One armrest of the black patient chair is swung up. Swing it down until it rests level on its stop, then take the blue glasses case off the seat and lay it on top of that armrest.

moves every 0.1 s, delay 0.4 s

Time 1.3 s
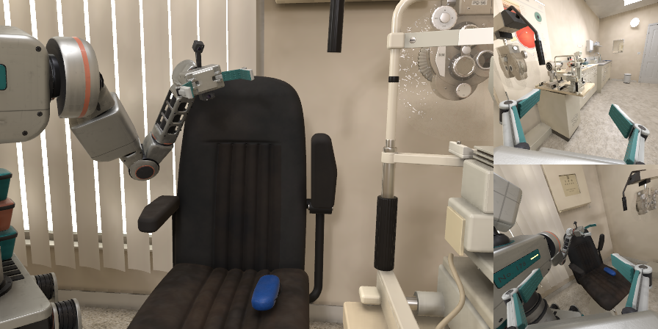C510 R373493421554507584583511445144e289553391 L487501518540507409411526463144e417562608

hold
R499496501e494493497 L499496501
R499488502499500499500e483478492 L499488501499500499500e499489505
R498477502e475462490 L498478502e499479509
R498470502e474451491 L498470502499500499500e502471512
R499468501e477450494 L499468501e505467511
R500471499e481454497 L501471500e505468510
R501475499e485459500 L501475500e502471508
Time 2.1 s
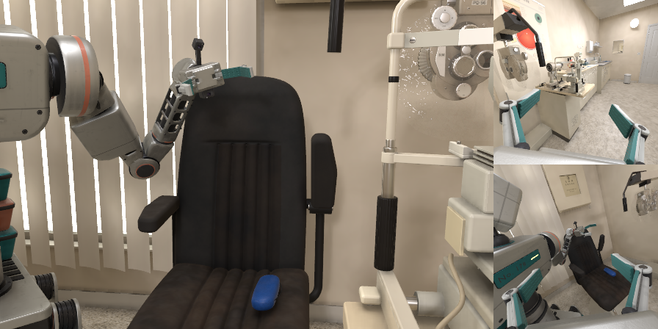C510 R373489421554507584583510446144e285547388 L486497519540506409411527463144e417559609

R500477499e487462501 L501477499e501471507
R501478499e488463502 L500478499501500501500e501472507
R501480498e488464502 L501480498e500471507
R501485498501500501500e487466502 L501484499e496474506
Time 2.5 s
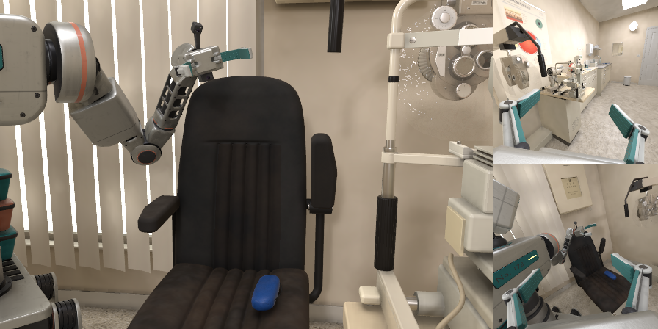C510 R373479422554507584583510446144e278530387 L486486519540505408411527463144e419548613

R501493498e488476501 L501492499501500501500e495482505
hold
R501501499
hold
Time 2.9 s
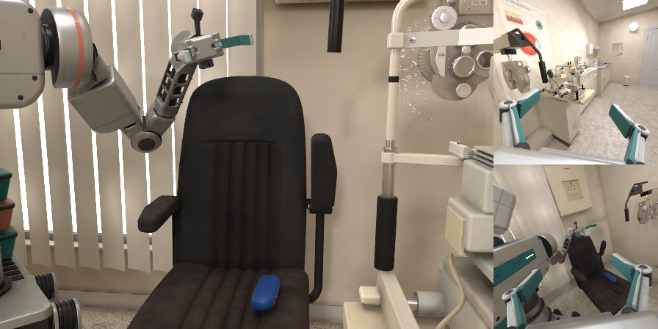C510 R373471421554507584583510446144e274518387 L486479518540506408411527463144e419538615

L500499500
hold
L501499499500499500496
L505498496496498501500
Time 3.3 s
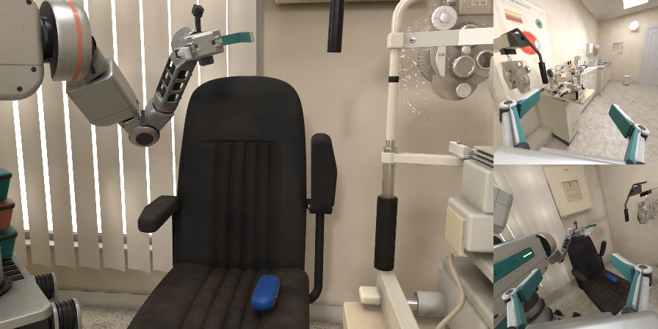C510 R374471421554507584583511446144e272515388 L487479518540507409411526463144e418536616

L509496491492496503489
L515494486487494506500
L520492481484492508493
L522491478482491511500
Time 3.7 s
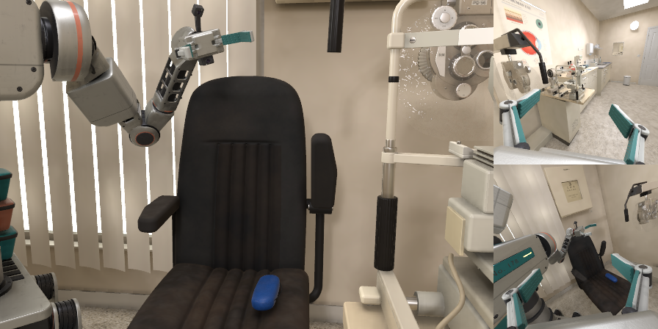C510 R373471421554507584583511446144e272515388 L487478518541506409411526462140e418537615

L522489476482492513493
L520489475484494515500
L520488474485495517494
L519489475487496519500
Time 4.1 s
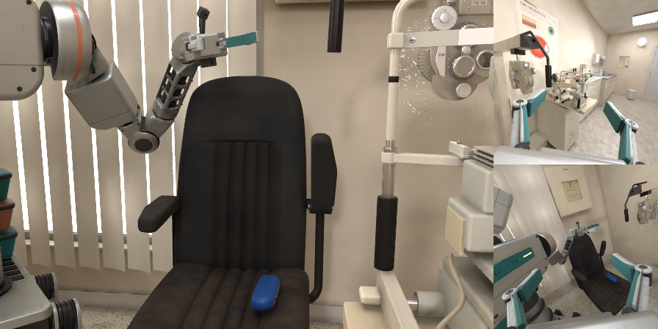C510 R373471421554507584583511446144e272514388 L493476512548495413413510452125e420543606

L518489476488497521493
L517491477490498522500
L516492478492499522493
L516493479494499522500
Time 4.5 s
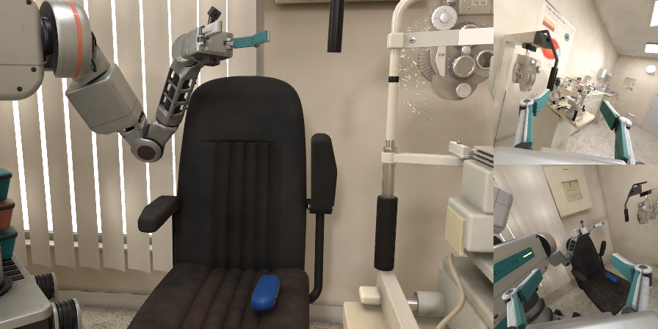C510 R373471421554507584583511446144e272514388 L501472503555489417417483447112e428546593

L516493480495499523492
L515494481497499523500
L514494482499499523492
L513495484502499523500
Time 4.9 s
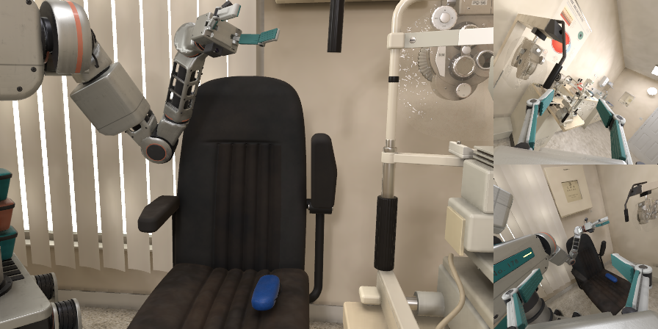C510 R373471421554507584583511446144e272514388 L507469495559495419426456449098e439543583

L513495485505499523490
L511495488508498522500e540440512
L509496491511498520491e537430520
L507497497515498517500e531420529
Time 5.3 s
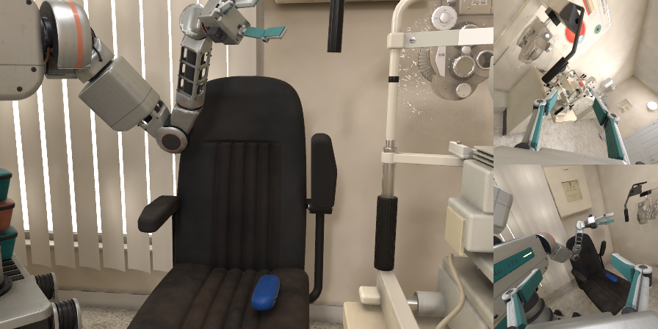C510 R373471421554507584583511446144e272515388 L512467488559510420442436449081e452533579

L507499503518498514491e524419527
L506501510520499512500
L506503515522499510492
L506504522523500507500
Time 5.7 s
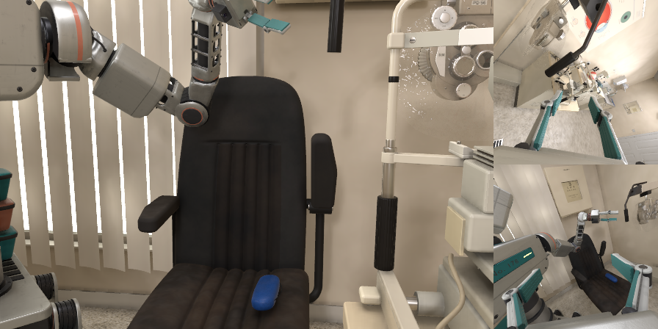C510 R373471421554507584583511446144e272515388 L515466484555534424460431440062e465510584

L507505527523501506492
L507507533523502505500
L508509537523502505492
L510513543523503505500
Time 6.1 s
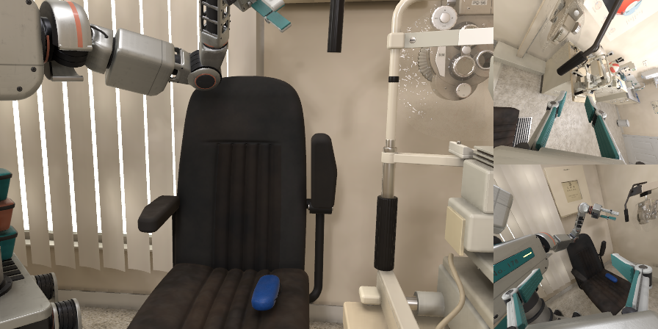C510 R373471421554507584583511446144e272515388 L518466488551559437470444423044e471486589

L512516549523503505492
L514520555522503505500
L515523560521502506480
L516527561519502506500
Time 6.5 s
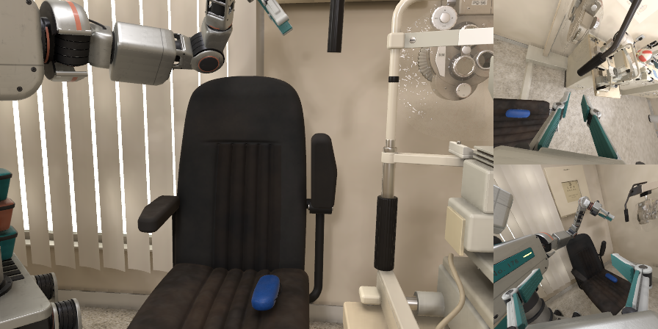C510 R373471421554507584583511446144e272515388 L520470501545577455470466411028e471476589

L516529561517501506500
L517533560514500505500
L517535558512498504500
L518538556510497503500
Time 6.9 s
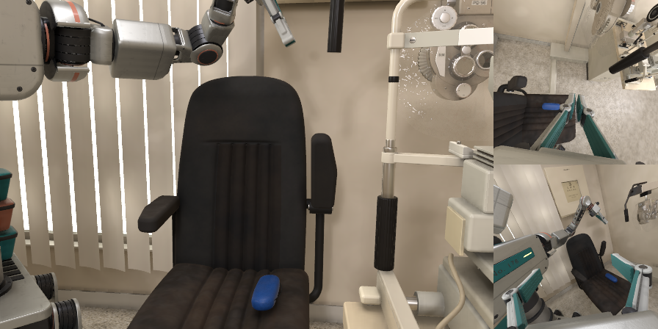C510 R373471421554507584583511446144e272515388 L525477521538589475469487406000e469472595

L518540553508495502500
L520542551505492500500
L521544548503490498500
L523546545500487495500
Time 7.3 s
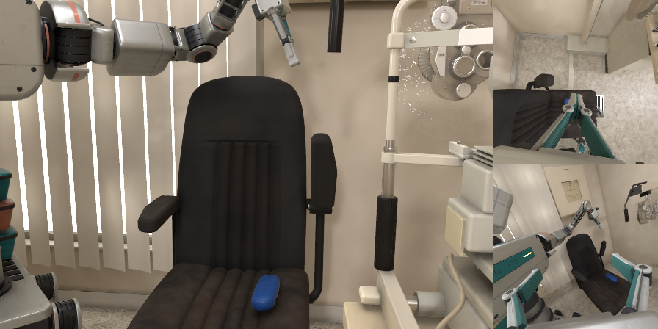C510 R373471421554507584583511446144e272514388 L532489542534594489470500405000e463470605

L524548542498484493500
L528549538496483492500
L532549533495484492500
L533548524496489494500
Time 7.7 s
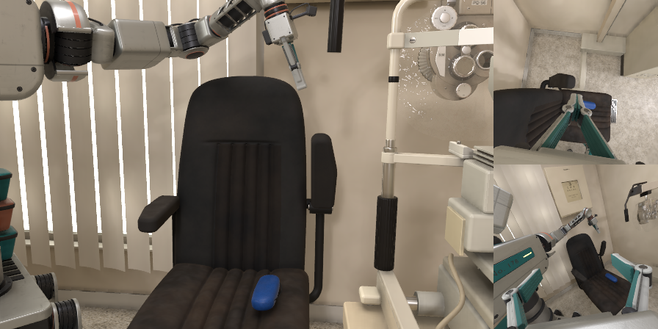C510 R373471421554507584583511446144e272514388 L539505559535594497481505402000e456467615

L530547513
L520543500
L509540489500501499500
L500532478500502499500
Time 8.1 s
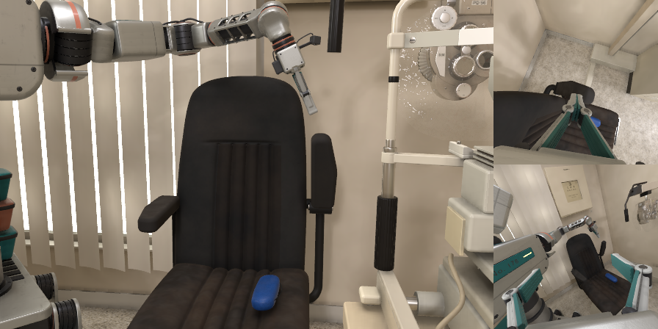C510 R373471421554507584583511446144e272514388 L549522571543590501500501400000e452466619

L496526469500503499500
L495523462500505499500
L493526457500506500500
L494529455500506500500
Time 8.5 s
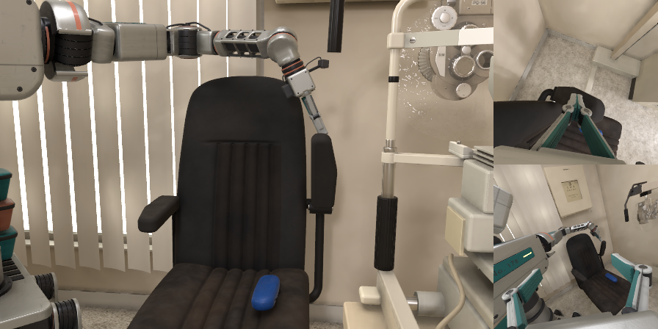C510 R373471421554507584583511446144e272514388 L554537569544590501500501400000e456469616

L494532456500506501500
L494534458500506500500
L494537461499506500500
L494540464499505500500
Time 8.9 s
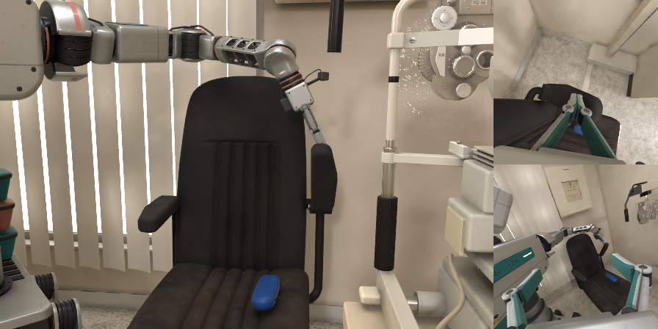C510 R373471421554507584583511446144e272514388 L552545556545589498495501400000e460472611

L495542469500504500500
L496541474500503500500
L497538479
L498534484499502500500e507511484
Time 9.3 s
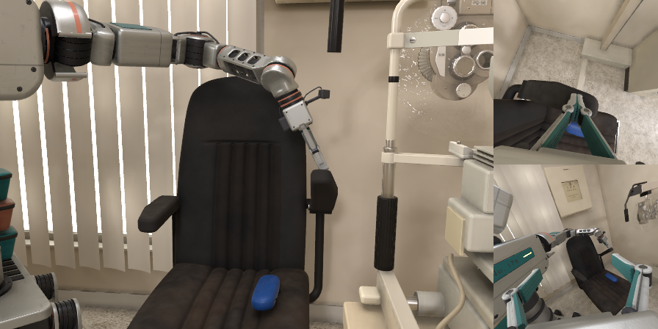C510 R373471421554507584583511446144e272514388 L550558542544589495488501401000e464477604

L498531488
L499527491
L499523492
L499516495
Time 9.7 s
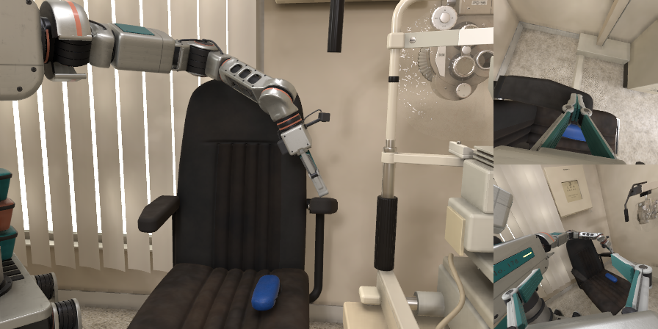C510 R373471421554507584583511446144e272514388 L549571534544590494485501401000e468483597

hold
hold
hold
hold
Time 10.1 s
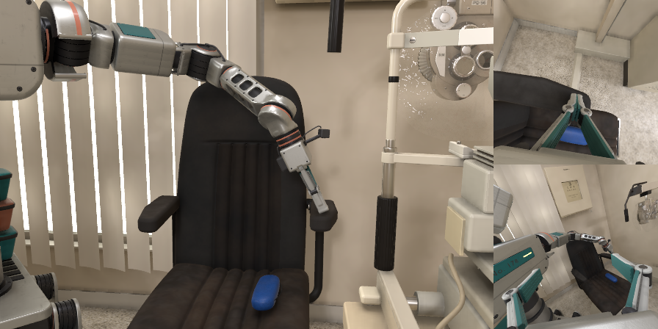C510 R373471421554507584583511446144e272514388 L549580531544589493484500401000e469486593

L500503500
L500505500
L500507500
L500508501
L500508501
L500507501
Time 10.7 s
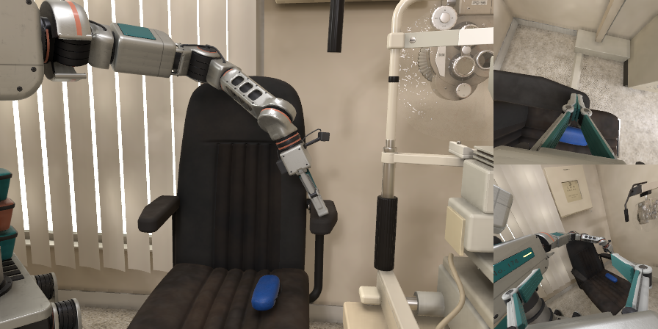C510 R373471421554507584583511446144e272514388 L549580531544589493484500401000e469487593

L500507500
L500508500
L500501500
hold
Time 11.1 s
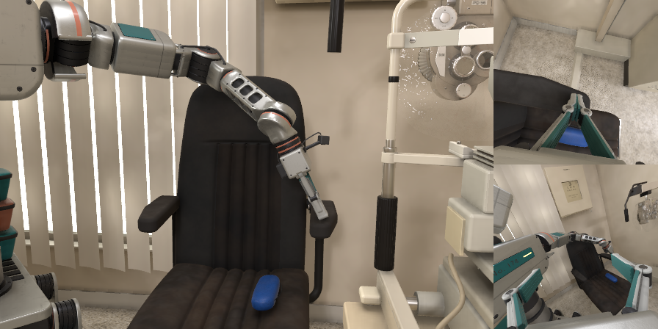C510 R373471421554507584583511446144e272514388 L549583531544589493484500401000e469488592

hold
hold
hold
hold
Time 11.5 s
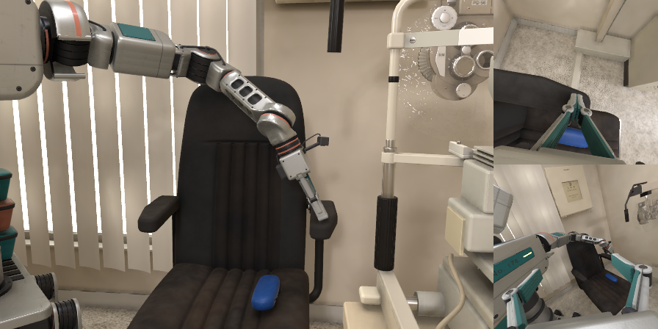C510 R373471421554507584583511446144e272514388 L549583531544589493484500401000e469488592

L494488500500498501500
L488476499500495501526
L480469498500489500500
L474473497500483500540
L473486497500478500537
L474496497499477501526
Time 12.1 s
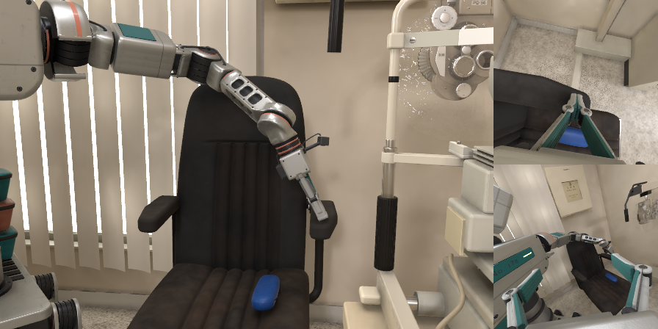C510 R374471421554507584583511446144e272514388 L548582531544590494485500401000e469486594

L475502497499476501500
L475504498499476501515
L475505498499476501500
L475506498500477500515
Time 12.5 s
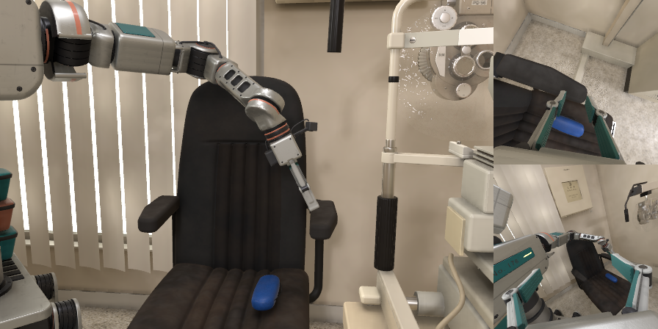C510 R373471421554507584583511446144e272514388 L539573530545590502506499400050e468484595

L476506497500477500500
L477507497500477500511
L478511497499477501500
L480516498499476501506
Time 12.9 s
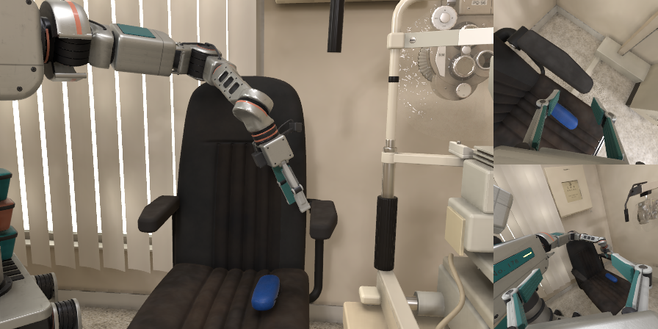C510 R373471421554507584583511446144e272514388 L530575529542590513534498406078e470486592

L482523497499476500500
L484528497499477500500
L487535497500477500500
L489540497499477500500e502521473
